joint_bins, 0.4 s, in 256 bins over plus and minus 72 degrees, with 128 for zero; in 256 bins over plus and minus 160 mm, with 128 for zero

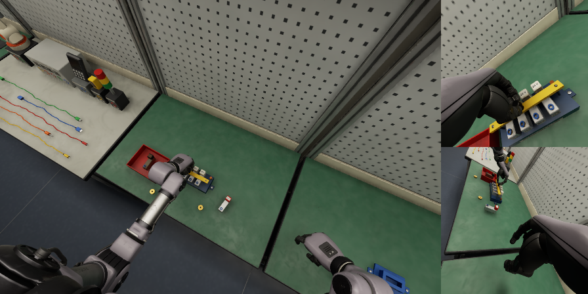R joints -17 16 125 42 -80 -44, 338 -235 1048, 0 0 -100, 57 82 0, 21, tips 15 21 124, 23 72 125, 5 43 74, -11 40 66, -27 37 59. L joints -10 7 93 7 -46 1, 416 310 932, -1 -2 -100, -100 -1 1, 10, tips 15 -35 124, 22 -60 125, 5 -60 125, -12 -42 56, -28 -39 51. Torso joints 714. Base. Camera 215 29 1806, 39 21 -90, 47 -88 0

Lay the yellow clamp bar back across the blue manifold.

128 128 128 128 128 128 56 128 128 128 128 128 128 128 128 128 128 128 128 128 128 128 129 128 125 128 130 127 0 128 128 128 128 128 128 128 128 128 128 128 128 128 128 128 128 128 128 128
